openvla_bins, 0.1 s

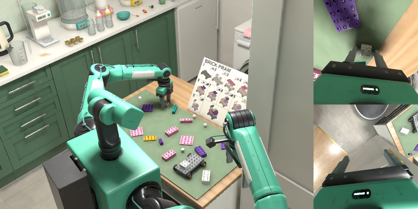R 267 222 1309, 8 81 58, -28 -54 79, 110. L 51 -10 2215, 8 81 58, 51 -53 68, 54. Base. Camera 1314, -8 -81 -58

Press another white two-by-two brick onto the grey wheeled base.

128 128 128 128 128 128 255 128 128 128 128 128 128 33 128 128 128
